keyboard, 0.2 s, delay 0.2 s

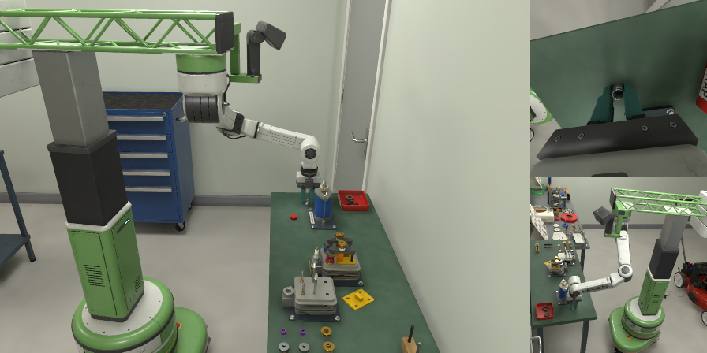R 176 792 1403, -1 100 0, 100 1 -2, 22. Base. Camera 807, 0 44 90, 100 0 0

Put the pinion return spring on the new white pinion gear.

> r7 x22
